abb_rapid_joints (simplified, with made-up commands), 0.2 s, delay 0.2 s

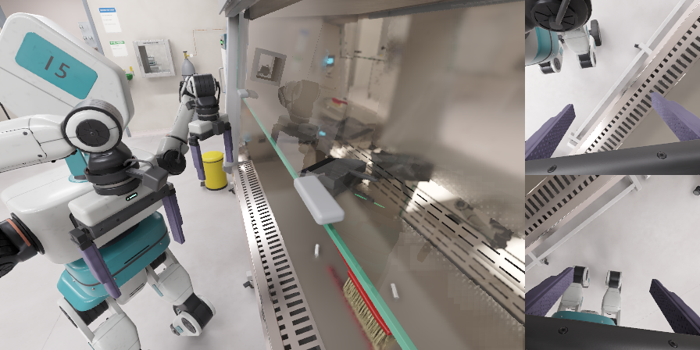R joints 146 19 -114 86 -38 94 -123, 395 -80 276, 0 0 -100, 0 -100 0, 128. L joints 21 132 21 124 149 -98 38, 228 292 257, 0 0 -100, 0 100 0, 128. Torso joints 229. Camera 756 -226 629, -48 72 -49, 84 53 -5
T_ROB_R: MoveAbsJ [146.2,18.7,-114.2,85.7,-38.1,94.2,-122.9], v10, fine, tool0;
T_ROB_R: g_MoveTo 128.0;
T_ROB_L: MoveAbsJ [21.4,132.0,20.8,124.1,148.6,-97.9,38.3], v10, fine, tool0;
T_ROB_L: g_MoveTo 128.0;
Set_torso [228.5];

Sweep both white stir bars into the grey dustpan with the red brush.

T_ROB_R: MoveAbsJ [146.5,18.5,-114.1,84.9,-37.9,94.9,-123.1], v150, fine, tool0;
T_ROB_L: MoveAbsJ [21.4,132.4,21.2,123.3,149.0,-98.4,37.9], v150, fine, tool0;
Set_torso [186.0];
